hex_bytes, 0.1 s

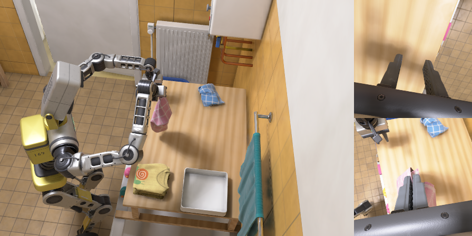R -32 1265 1155, 26 79 55, 96 -20 -17, 3. L -70 1547 1433, 11 99 -1, -99 11 11, 36. Base. Camera 2484, 3 78 62, 100 -4 0

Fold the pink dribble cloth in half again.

8058017FA800800800FC4800800800800800800AB8800800800
